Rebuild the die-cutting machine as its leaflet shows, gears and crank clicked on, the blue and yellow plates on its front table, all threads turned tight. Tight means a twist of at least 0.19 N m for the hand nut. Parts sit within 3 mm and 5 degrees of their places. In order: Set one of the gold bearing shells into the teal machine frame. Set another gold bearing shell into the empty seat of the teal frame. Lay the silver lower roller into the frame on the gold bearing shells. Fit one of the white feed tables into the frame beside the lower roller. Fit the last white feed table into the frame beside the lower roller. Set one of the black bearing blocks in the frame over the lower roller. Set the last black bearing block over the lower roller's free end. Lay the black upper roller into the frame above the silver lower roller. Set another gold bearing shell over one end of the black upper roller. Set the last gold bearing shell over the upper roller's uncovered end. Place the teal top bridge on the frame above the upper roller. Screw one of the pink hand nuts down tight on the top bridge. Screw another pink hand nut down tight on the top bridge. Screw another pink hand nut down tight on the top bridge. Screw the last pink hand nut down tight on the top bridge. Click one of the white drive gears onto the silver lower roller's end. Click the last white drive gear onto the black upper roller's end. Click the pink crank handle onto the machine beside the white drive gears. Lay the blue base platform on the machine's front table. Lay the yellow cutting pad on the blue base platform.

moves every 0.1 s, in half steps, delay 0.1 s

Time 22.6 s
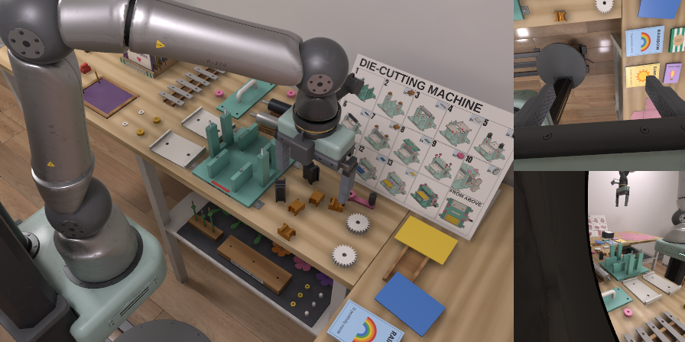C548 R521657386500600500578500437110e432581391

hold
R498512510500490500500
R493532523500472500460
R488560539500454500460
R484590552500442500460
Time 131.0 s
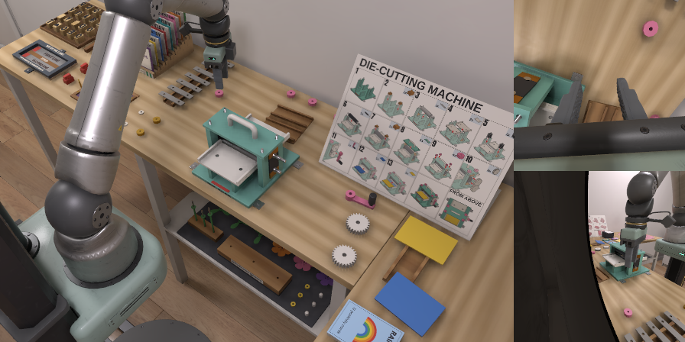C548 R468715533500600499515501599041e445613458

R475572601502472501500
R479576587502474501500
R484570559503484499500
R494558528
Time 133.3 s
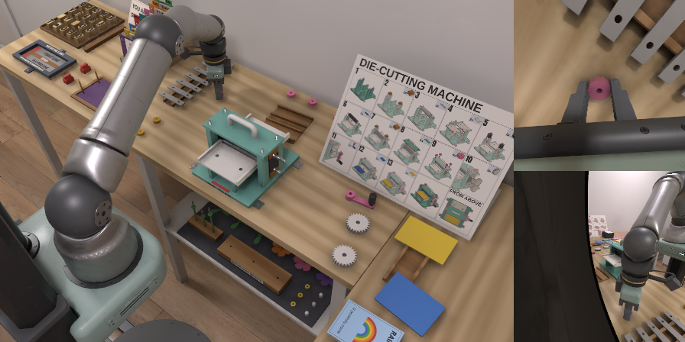C548 R463744553500600500496500600026e447640474

R508430451500476500500
R509426425500464500500e508402442
R512422408500458500500
R512424404498456499500
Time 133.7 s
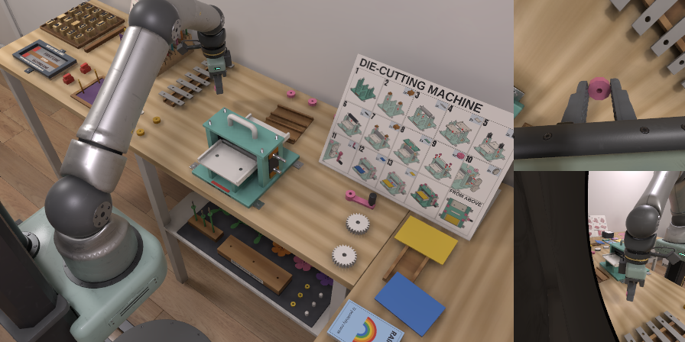C548 R465728540500600501474499597026e449620461

R514428400497456501500
R514432400497456501500
R515434399500456500500
R514438396499456502500
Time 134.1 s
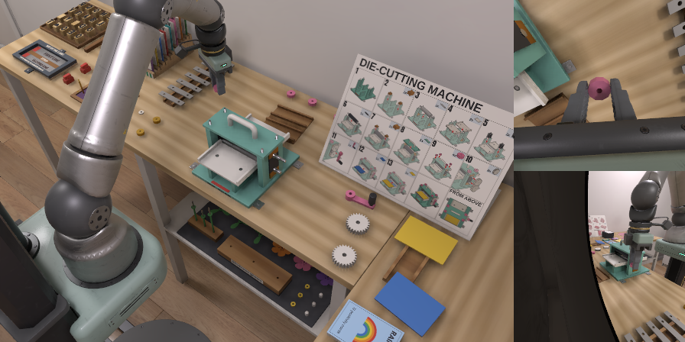C548 R468712518500600501444499583026e450602441

R514450394497458501500
R513468402497464501500
R508500435499478502500
R505528471500492500500
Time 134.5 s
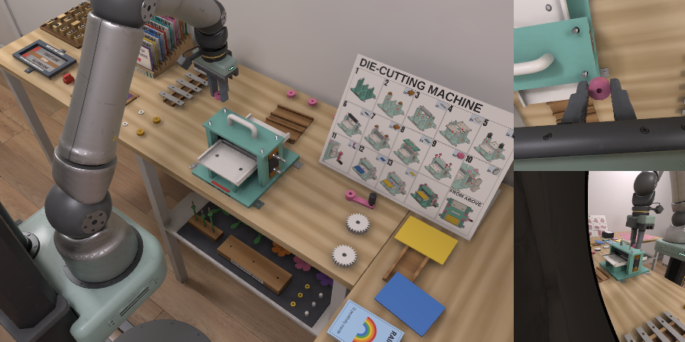C548 R471703496500600501422499563026e448592425

R503526493
R501508498
hold
hold
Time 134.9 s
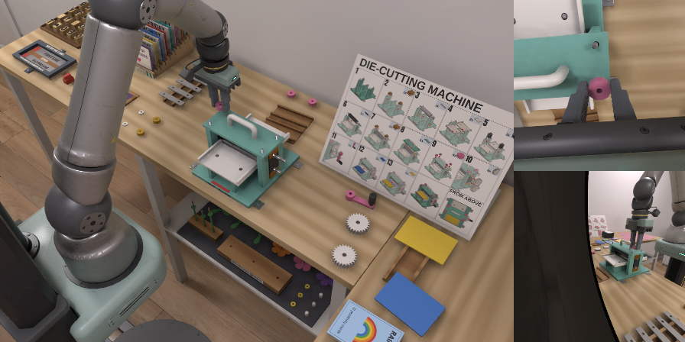C548 R472707494500600500421500562026e449593426

R500500500
hold
R503502504
R506504505
R507504508499500502500
R507504508
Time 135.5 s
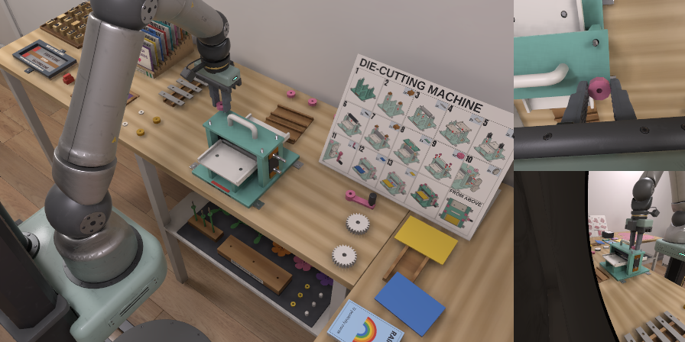C548 R472707495500600500421500562026e450594427

R507504508
R505506504
R502510501
R500512500
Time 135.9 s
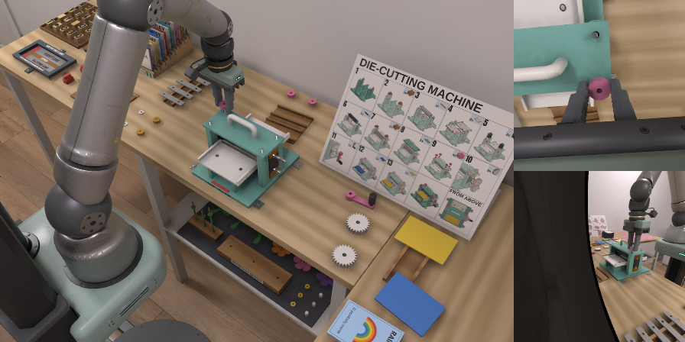C548 R474709496499600500421499562026e451595428

R500510500
R500508500
R500506500
hold
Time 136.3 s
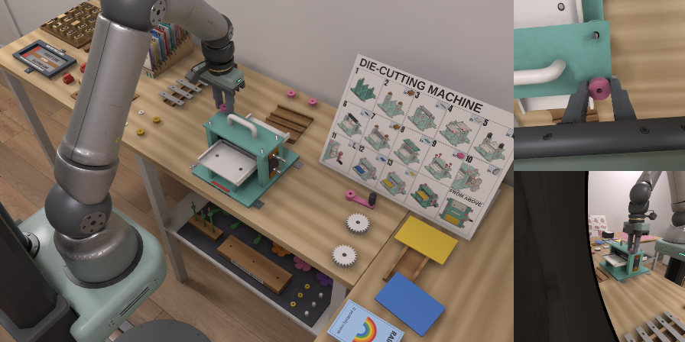C548 R474710496499600500421499562026e452595429

R500500500
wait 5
R500500500500508500500
R500500500498548499500
R501500498498590499500
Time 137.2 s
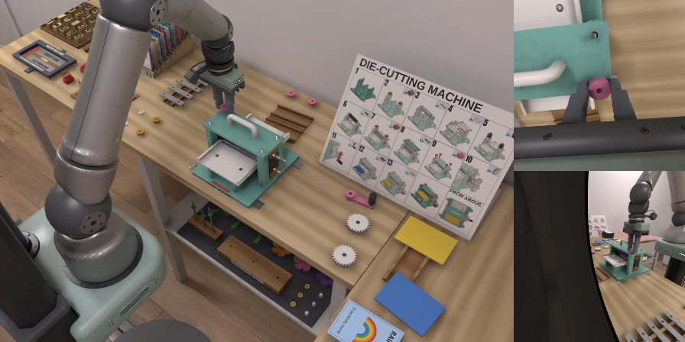C548 R474710496499600500432500574026e451595430

R501500498500608500500
R501500498500610500500
R501500498498612499500
R501500498498612499500
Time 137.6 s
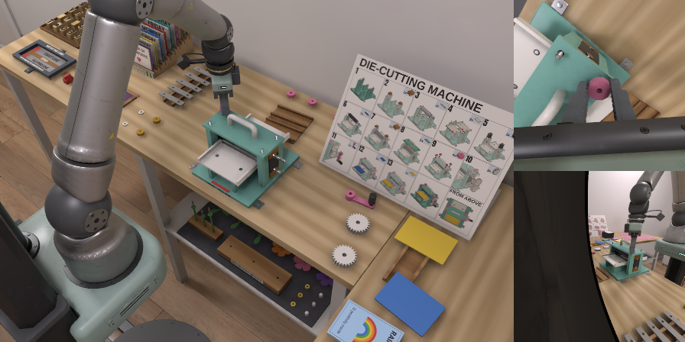C548 R474710496499600501510500600026e445594432

R501500498500612500500
R501500498500612500500
R501500498500612500500
R501500498500612500500
